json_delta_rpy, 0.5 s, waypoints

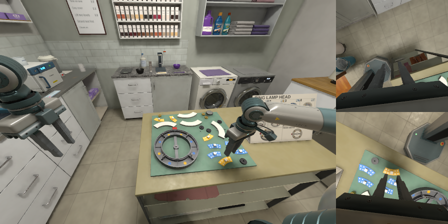R 380 -408 934, 0 0 -100, -17 99 0, 32. L 471 272 1091, 0 0 -100, 94 -34 0, 44. Base. Camera 139 -23 1428, 78 -21 -60, -26 -97 0

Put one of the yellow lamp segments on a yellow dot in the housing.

{"right": {"position": {"x": 0.1, "y": -0.9, "z": -68.4}, "rotation": {"roll": -0.5, "pitch": 0.2, "yaw": 0.5}}, "left": {"position": {"x": -0.4, "y": -0.1, "z": 0.2}, "rotation": {"roll": 0.0, "pitch": -0.1, "yaw": 0.0}}, "base": {"forward": -0.2, "left": 0.0, "turn_left": 0.0}}
